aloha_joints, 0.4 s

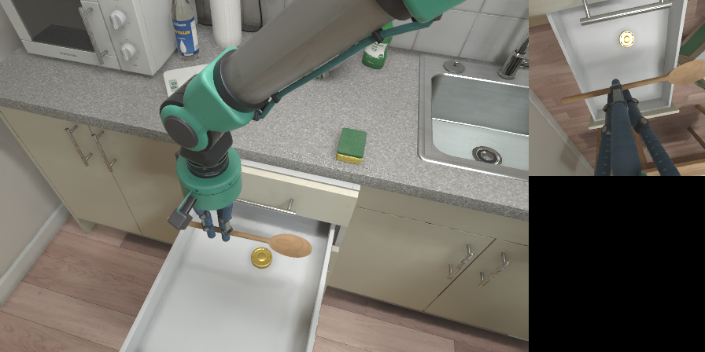R joints -36 53 22 62 0 43 46, 744 512 226, 0 0 -100, -18 -98 0, 18. Torso joints 153. Camera 377 602 837, 57 -29 -77, -45 -89 1
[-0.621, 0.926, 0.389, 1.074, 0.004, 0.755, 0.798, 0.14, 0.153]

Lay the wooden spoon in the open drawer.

[-0.625, 1.052, 0.412, 1.010, 0.004, 0.670, 0.836, 0.00, 0.153]
